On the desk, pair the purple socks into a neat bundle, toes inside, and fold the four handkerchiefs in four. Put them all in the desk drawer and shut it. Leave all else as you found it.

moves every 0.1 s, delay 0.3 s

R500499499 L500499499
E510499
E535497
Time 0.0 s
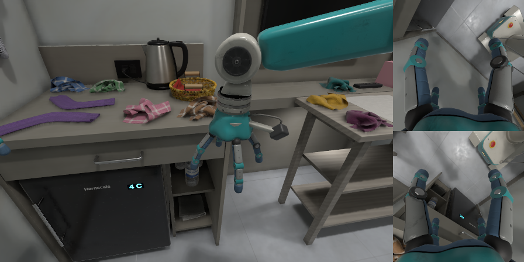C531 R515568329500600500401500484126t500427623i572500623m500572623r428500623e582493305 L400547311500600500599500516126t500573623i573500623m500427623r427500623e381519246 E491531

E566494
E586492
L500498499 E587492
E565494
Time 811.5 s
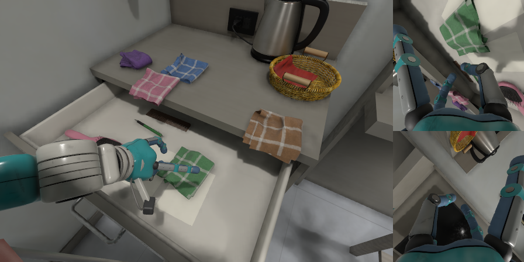C549 R596533291526526593507403525018t500484623i596500609m500516623r404500608e594534171 L479592312538572558479568429016t500515623i596500609m500485623r407500611e394536254 E531549

L500501500499500500500t500507500m500493500
L500503500
L500505500498499500500
L501507500497498500500
L501508500497498501500
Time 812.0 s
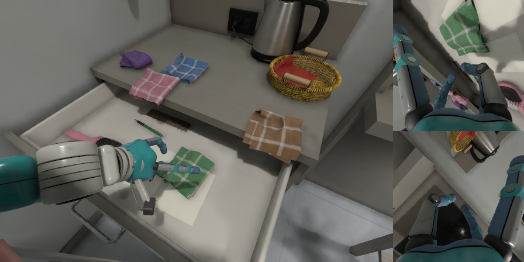C549 R596533291526526593507403525018t500484623i596500609m500516623r404500608e594534171 L480593312538572558479568429019t500516624i596500609m500484623r407500611e394536253 E531549

L501508499497499501500
L501509499497499500500
L501509499497498500500e506503498
L500509499497498500500e506503498
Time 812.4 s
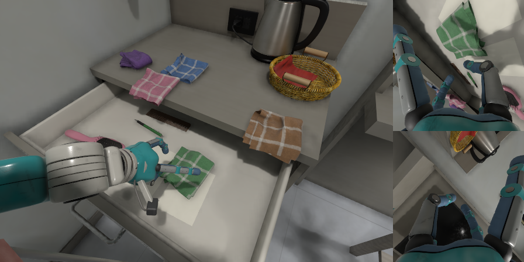C549 R596533291526526593507403525018t500484623i596500609m500516623r404500608e594534171 L480596312536574556480565427030t500522623i596500609m500478623r407500611e396537254 E531549

L500509499497499501500e505502501
L501509500497499501500
L501509500497498500500
L500509499
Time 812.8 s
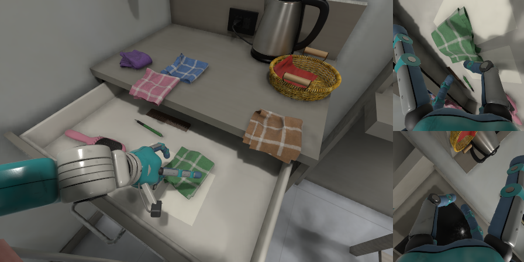C549 R596533291526526593507403525018t500484623i596500609m500516623r404500608e594534171 L480601311535577553482561423030t500522623i596500609m500478623r407500611e398538254 E531549

L500509499499500500500
L500510499499500500500
L500509500
L500509500
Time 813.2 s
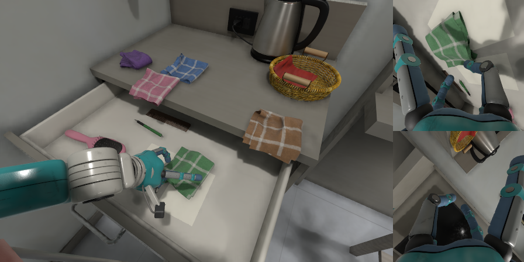C549 R596534291526526593507403525018t500484623i596500609m500516623r404500608e594534171 L480605311533579551483558421030t500522623i596500609m500478623r407500611e400539255 E531549

L500509499
L500508499
L501507500
L501505501
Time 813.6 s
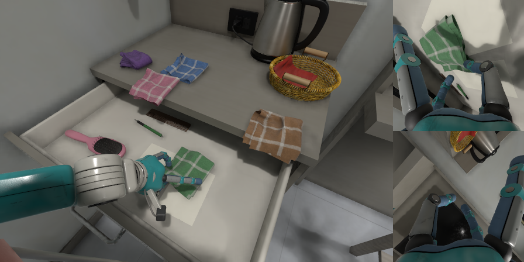C549 R596534291526526593507403525018t500484623i596500609m500516623r404500608e594534171 L480609311533580550483558420030t500522623i596500609m500478623r407500611e402539255 E531549

L501504502
hold
Lt500501500
hold
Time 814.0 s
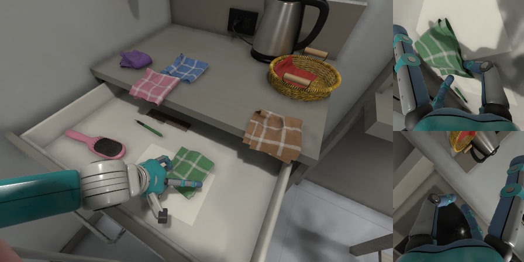C549 R596534291526526593507403525018t500484623i596500609m500516623r404500608e594534171 L481614311533580550483558420030t500522623i596500609m500478623r407500611e403540256 E531549

Lt500502501
Lt500503501
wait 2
L498499500t500504501
L497499500
L497499501500500501500
L497499501
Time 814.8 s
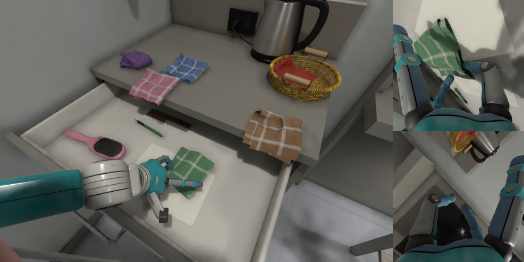C549 R596534291526526593507403525018t500484623i596500609m500516623r404500608e594534171 L481614312533580550483558420029t500520623i596500609m500478623r407500611e404540256 E531549

L498499502
L500499503
L502499505t500503502
L503500505
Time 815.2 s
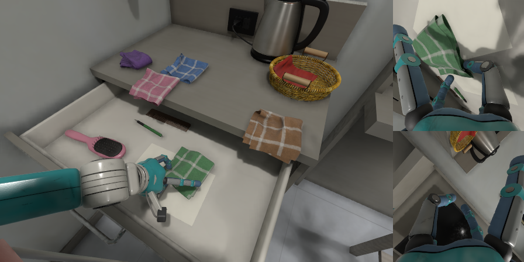C549 R596534291526526593507403525018t500484623i596500609m500516623r404500608e594534171 L480614312533580550483557420030t500522623i596500609m500478623r407500611e403540256 E531549

L503500505
L503500505e505502500
L503499504e504502500
L502499503
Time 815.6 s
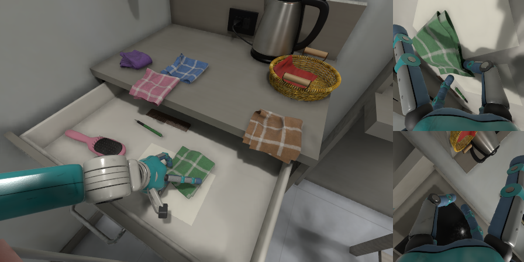C549 R596534291526526593507403525018t500484623i596500609m500516623r404500608e594534171 L480614314533580550482557420030t500521623i596500609m500478623r407500611e404540258 E531549

L502499503t500503501
L501499502
L501499501
hold
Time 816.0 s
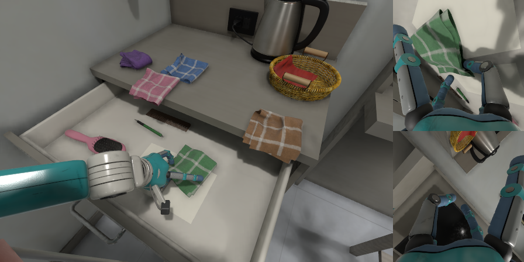C549 R596533291526526593507403525018t500484623i596500609m500516623r404500608e594534171 L481613316532580550482557420030t500522624i596500609m500478623r406500611e405540259 E531549

Lt500502500
hold
Lt500501500
hold
L500499500
L499499500e498499504
L498499501e497498506
L497499502e496498506
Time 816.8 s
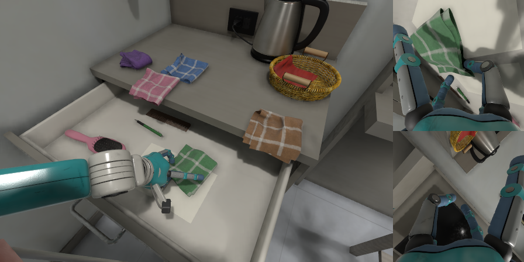C549 R596533291526526593507403525018t500484623i596500609m500516623r404500608e594534171 L482613316532580550482557420031t500523623i596500609m500478623r406500611e405541259 E531549

L496499502t500500501e496498507
L496499502t500499500e495497508
L496499502e495497509
L496499503e495496510
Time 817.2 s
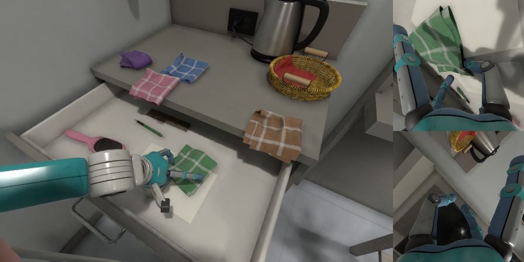C549 R596533291526526593507403525018t500484623i596500609m500516623r404500608e594534171 L481613317533580550483557420031t500523623i596500609m500478623r406500611e404540261 E531549

L495499503r497500497e494496511
L496498502e494495513
L496497502e494494515
L496497503501500499500e494494516
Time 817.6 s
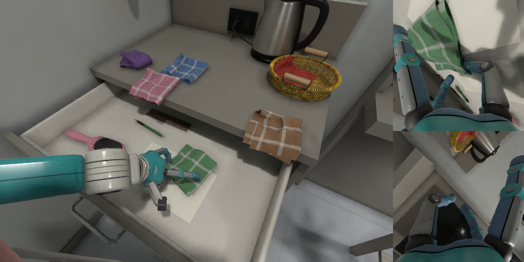C549 R596533291526526593507403525018t500484623i596500609m500516623r404500608e594534171 L479613318533580550483557420030t500522623i596500609m500478623r406500611e402538265 E531549

L496497503e495494516
L497496503500500500500e496493517
L497496503e497492518
L497497502e497492518
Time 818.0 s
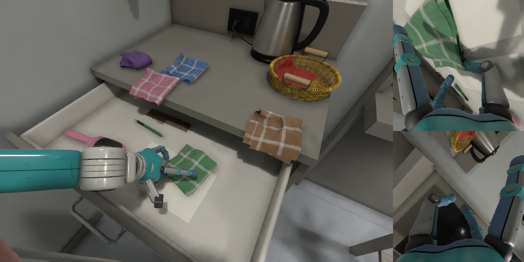C549 R596534291526526593507403525018t500484623i596500609m500516623r404500608e594534171 L477613319533580551483558420030t500522623i596500609m500478623r406500611e399536271 E531549

L496496502e497492519
L497495502e498491519
L498496502e499492518
L498497502e500493514
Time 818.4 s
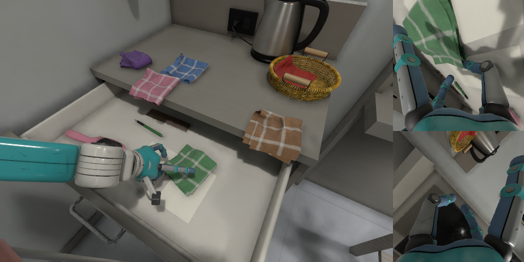C549 R596534291526526593507403525018t500484623i596500609m500516623r404500608e594534171 L476612320533580551483558420030t500522623i596500609m500478623r407500611e397533279 E531549

L498497501e500495510
Le500497505
hold
hold
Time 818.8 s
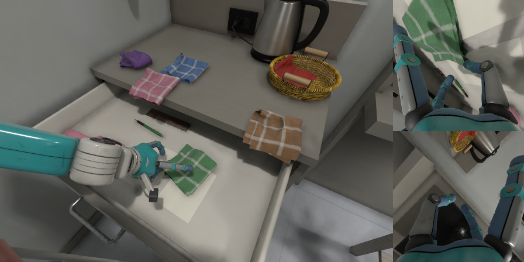C549 R596533291526526593507403525018t500484623i596500609m500516623r404500608e594534171 L475610321533580551483558420030t500522623i596500609m500478623r407500611e396529287 E531549

hold
Re510494501
Re520488502
R500498500e523485503
Rt500496500m500504500e521484503 L499498500
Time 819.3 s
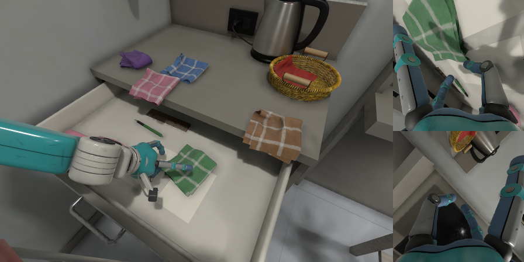C549 R596534291526526593507403525018t500484623i596500609m500516623r404500608e594534171 L475610321533580551483558420030t500522623i596500609m500478623r407500611e396528288 E531549

R496501500t500494500m500506500 L498495500501501500500
R491505500500500499500e498502502 L498491500502502499500
R486509500499500499500e492507502 L497486500503503499500
R483510500499500498500 L495483500505504499500
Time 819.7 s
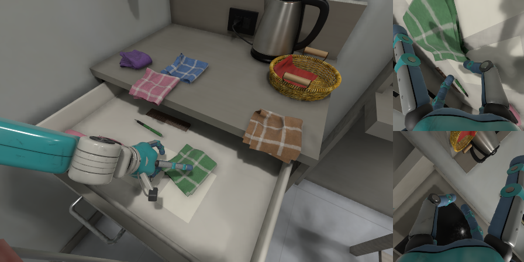C549 R596533291526526593507403525018t500484623i596500609m500516623r404500608e603527172 L475610321533580551483558420030t500522623i596500609m500478623r407500611e396528288 E531549

R480513500499500498500 L494481501505505499500
R478514501499499498500 L493479502505505499500
R477515502499499498500 L493479504506505498500
R477515502499500498500 L493480504506505498500
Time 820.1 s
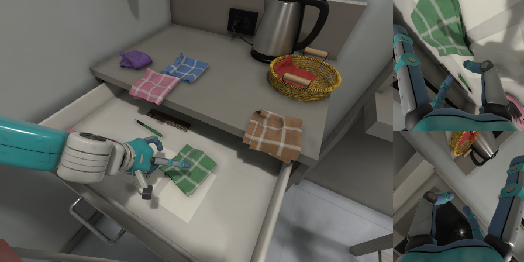C549 R592537291526527593506404526029t500479623i596500609m500521623r404500608e600530173 L474606321536577552481561423030t500522623i596500609m500478623r407500611e392526288 E531549

R477514502499500498500 L492481505507504498500
R477514503499500497500 L492481506508503497500
R477514503e480510505 L492482507509503496500
R477513503500501498500e479509505 L491483509509503496500
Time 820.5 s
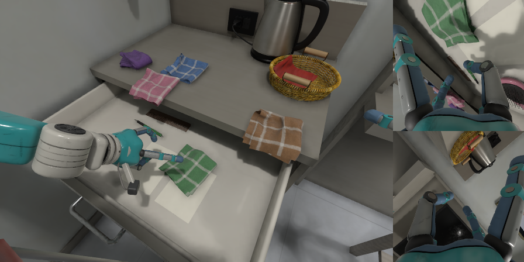C549 R580544292526527593502404527030t500479623i596500609m500521623r404500608e591536175 L471596323542572556476568431030t500522623i596500609m500478623r407500611e386520289 E531549

R477513504500501497500e477509505 L491483511509503496500
R476514504501500497500e476508505 L491483512509503496500
R476513504501500497500e476507505 L491484513509502496500
R476513505500501497500e476507506 L491485514509502496500
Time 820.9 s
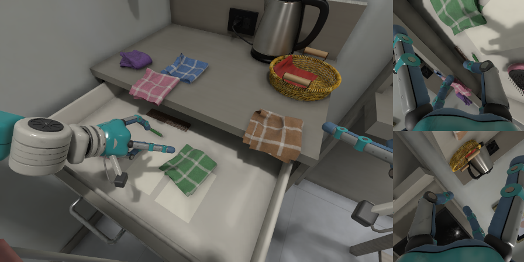C549 R572550293528527592499404528030t500479623i596500609m500521623r404500608e582540177 L467589326547563562476577440030t500522623i596500609m500478623r407500611e380516287 E531549

R476513506500501498500e477506508 L491486515509502496500
R476513506500501498500e479504508 L491487515509502496500
R477512507501501497500 L491489515509501497500
R477511507501501497500 L491490515509499497500
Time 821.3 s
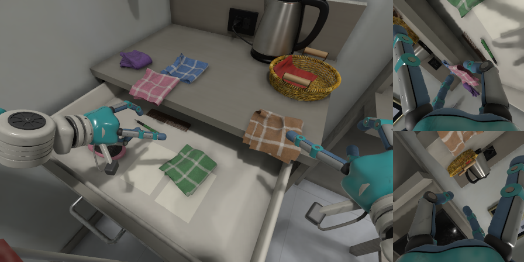C549 R560557296530524592494404527030t500479623i596500609m500521623r404500608e571544179 L463581332554550568479586454030t500522623i596500609m500478623r407500611e376513284 E531549

R477511508500501497500 L492490516508497497500
R477511509500501497500 L492490516508496497500
R477511510501502497500 L492491517508496498500
R477510510501502497500 L493492519508496498500
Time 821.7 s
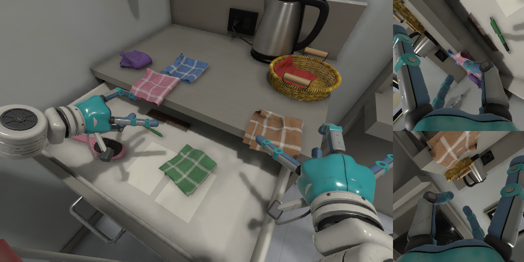C549 R549562299532522592491404526030t500479623i596500609m500521623r404500608e561545183 L459576339557537573483592466030t500522623i596500609m500478623r407500611e374512281 E531549

R478508510501502498500 L494494518508497498500
R480508509501502498500 L494495517507497498500
R484506507500501498500 L495495514505498498500
R488504506500501498500 L496496510504498499500
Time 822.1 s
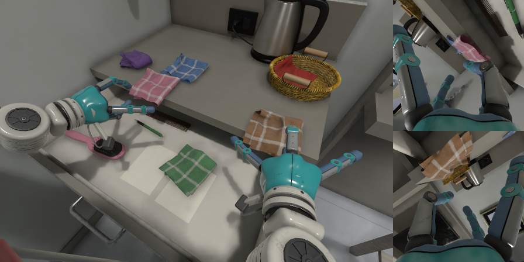C549 R539568303536520591487404526030t500479623i596500609m500521623r404500608e552545190 L456573347553526580488596477030t500522623i596500609m500478623r407500611e375514280 E531549

R494502503 L498498505
hold
hold
hold
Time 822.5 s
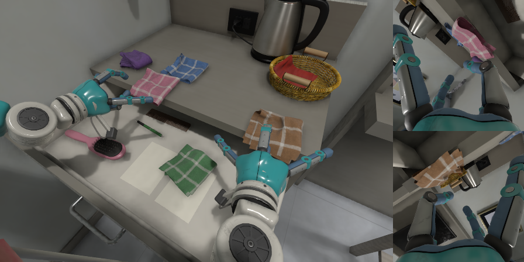C549 R532571306539517591484404525030t500479623i596500609m500521623r404500608e546544197 L453571353551518584491598485030t500522623i596500609m500478623r407500611e376515281 E531549

R500503500e500505499 L500503500e501510491
R500511499e499512499 L500511500e502523483
R499519499e498518499 L499519499e503530480
R499524500e497520500 L499524499e505533481
R500523500e498521500 L500524500e506533483
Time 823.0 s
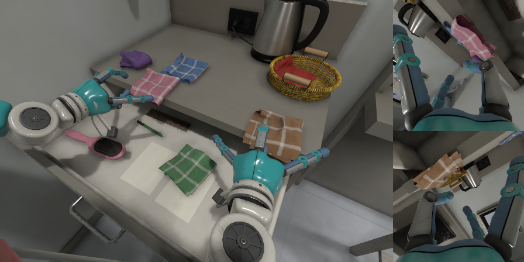C549 R531571307539517591484405525030t500479623i596500609m500521623r404500608e546544197 L453571354551518584491598485030t500522623i596500609m500478623r407500611e377517279 E531549

R501521500e499521499 L500521500e506531484
R500519499e499521499 L500518500e506530483
R500515499e499521497 L500514500e506530480
R500507500e498515497 L500506500e507525479
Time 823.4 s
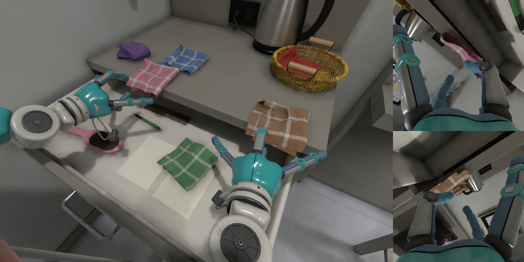C549 R531574306538517591484405525030t500479623i596500609m500521623r404500608e546546197 L452575352550518585491598485030t500522623i596500609m500478623r407500611e379524269 E531549

Le506513486
hold
hold
R500499500
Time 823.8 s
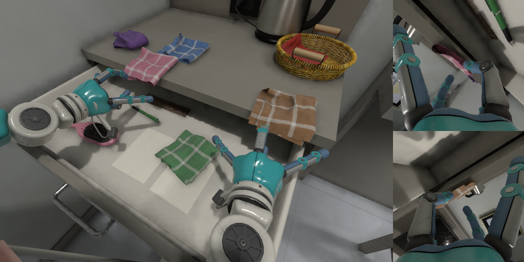C549 R531572304540518590485405526030t500479623i596500609m500521623r404500608e543545194 L454572353552518584491598485030t500522623i596500609m500478623r407500611e381527263 E531549

hold
Re510500505
R500499500e521500512
R500499501e525499516
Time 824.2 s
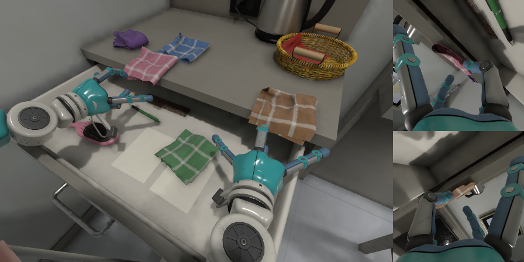C549 R531571305540517590485405525030t500479623i596500609m500521623r404500608e543545194 L454571353552518584491598485030t500522623i596500609m500478623r407500611e382527262 E531549

Re524497518
Rt500498500m500502500e523495519 Lt500502500m500498500
R500500501e516495515 L500499501
R500500503e506497509 L500500503
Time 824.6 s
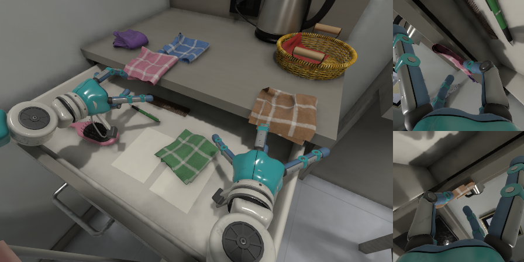C549 R531571305540517590484405525030t500479623i596500609m500521623r404500608e550544198 L454571353552518584491598485030t500522623i596500609m500478623r407500611e382528262 E531549

R501501504e500498504 L500501504
R501502504 L500502505501500499500
R501501504 L500501505
R500501505 L500501505
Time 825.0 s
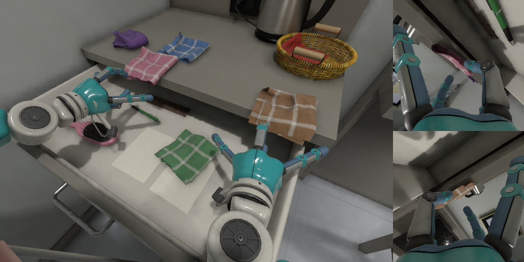C549 R531572305540517590484405525033t500477623i596500609m500523623r404500608e557543205 L454572354552518584491598485033t500523623i596500609m500477623r407500611e382528262 E531549

R501500505 L500501504
R501500505501500501500 L501500505
R501500505 L501500505
R502500505500500500500 L501500505
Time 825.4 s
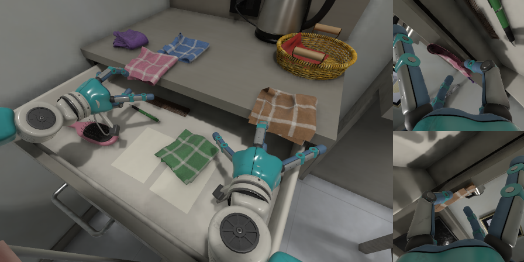C549 R532573307540517590484405526034t500477623i596500609m500523623r404500608e556542206 L454573356552517584492599486034t500524623i596500609m500476623r407500611e382527266 E531549

R503499504 L502500505
R502499504 L503499504
R502499505 L503499504
R502499505 L502499505
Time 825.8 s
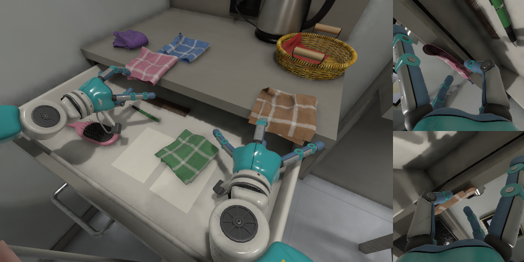C549 R532573309540517590485404525034t500477623i596500609m500523623r404500608e555542208 L454573358552517584492599486034t500524623i596500609m500476623r407500611e383528267 E531549

R502499505 L502499505
R502499505 L503499504
R502498504 L503499504
R503498504 L503498505
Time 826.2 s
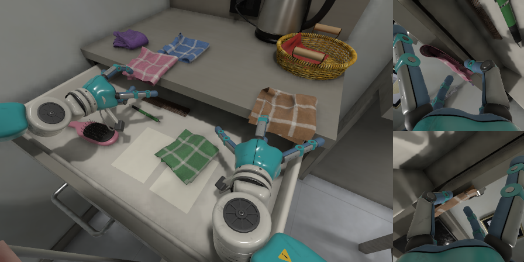C549 R534573312540517590485404525034t500477623i596500609m500523623r404500608e556541210 L456573360552517584492599486034t500524623i596500609m500476623r407500611e385529269 E531549

R503498505 L503498505
R502499505 L502499505
R502499505 L502499504
R503499504 L503499504
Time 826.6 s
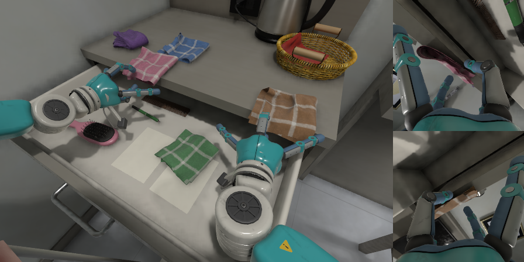C549 R535573314540517590485404525034t500477623i596500609m500523623r404500608e556540211 L457573363552517584492599486034t500524623i596500609m500476623r407500611e386529270 E531549

R503499504 L503499504
R503499504 L503499504
R502499503 L502499503
R501499501
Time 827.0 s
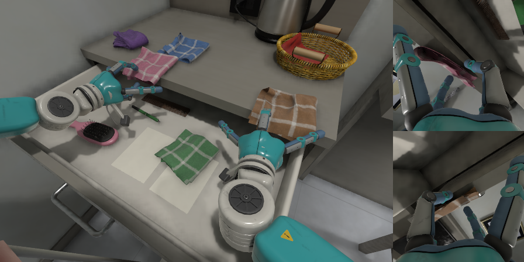C549 R536573316540517590485404525034t500477623i596500609m500523623r404500608e556540213 L458573364552517584492599486034t500524623i596500609m500476623r407500611e388530272 E531549

hold
hold
R500498501 L500498500500501501500
R501498502 L500497501
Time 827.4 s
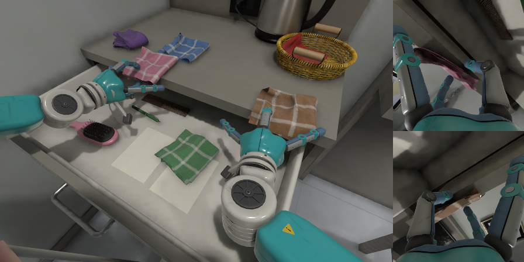C549 R537573317540517590485404525034t500477623i596500609m500523623r404500608e556539214 L459573366552517584492599486034t500524623i596500609m500476623r407500611e389531273 E531549

R501497502 L500496501
R501497501 L500496500
R500496501 L499496499
R500495500 L499495499
R499495499 L500495499
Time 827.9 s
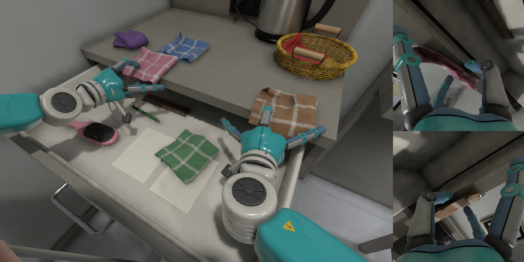C549 R537573318540517590485404525034t500477623i596500609m500523623r404500608e556539214 L459573366553517583491599486034t500524623i596500609m500476623r407500611e388530273 E531549

R500495498 L500495499
R499494498
R499495498 L500497499
R499497499t500503499 L500497499
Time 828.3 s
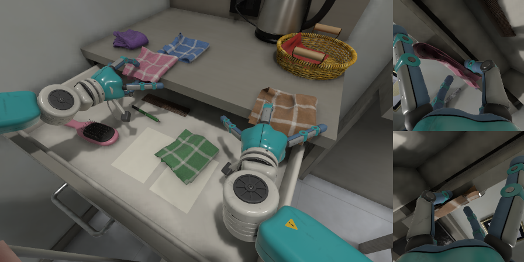C549 R537572318540517590485404525035t500475623i596500609m500523623r404500608e556539214 L459571366553517583491599486034t500524623i596500609m500476623r407500611e388530272 E531549

Rt500501500
hold
hold
hold
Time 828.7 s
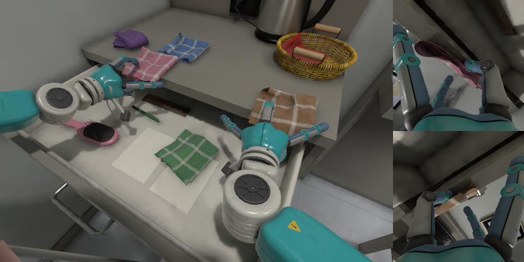C549 R537570318540517590485404525034t500476623i596500609m500523623r404500608e557539214 L459571366553517583491599486034t500524623i596500609m500476623r407500611e388531271 E531549

Rt500504500m500497500 Lt500495500m500504500r497500497
Rt500505500m500496500 Lm500505500
Rt500505500m500496500 Lt500495500m500505500
Rt500505500m500496500 Lt500495500m500505500
Rt500505500m500496500 Lt500495500m500505500r497500497
Rt500505500m500496500 Lt500495500m500505500
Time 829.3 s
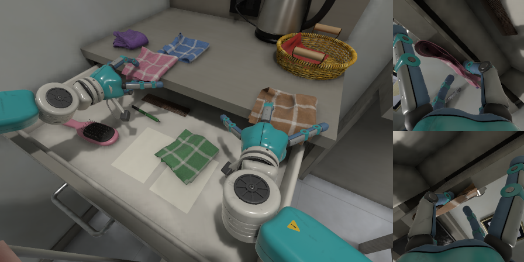C549 R537570318540517590485404525027t500480623i596500609m500521623r404500608e556539214 L459570366553517583491599486027t500519623i596500609m500479623r407500611e388531271 E531549

Rt500505500m500496500 Lt500495500m500505500
Rt500505500m500495500 Lt500495500m500505500
Rt500505500m500495500 Lt500495500m500505500
Rt500505500m500495500 Lt500494500m500506500
